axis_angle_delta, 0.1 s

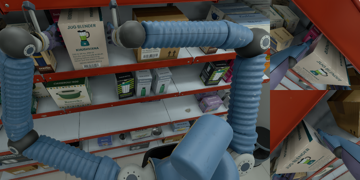R 509 335 849, 39 89 -24, 76 -46 -46, 31, tips 62 120 84, 27 161 111, 4 172 117, -18 163 113. L 516 385 859, 42 -88 -23, -76 -48 44, 31, tips 62 -120 84, 27 -161 111, 4 -171 119, -18 -162 113. Camera -85 280 1182, 62 -15 -77, -21 -98 3

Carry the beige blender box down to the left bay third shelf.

right position: 1.6 0.0 0.7; rotation: -0.03 1.00 0.00 3.7; gripper: 3.1; thumb: 0.0 0.0 0.0; index: 0.0 -0.1 0.0; middle: 0.0 0.0 0.1; ring: 0.0 0.0 0.0
left position: 1.9 0.0 0.2; rotation: 0.16 0.97 0.17 2.9; gripper: 3.1; thumb: 0.0 0.0 0.0; index: 0.0 0.0 0.0; middle: 0.0 -0.2 -0.2; ring: 0.0 0.0 0.0
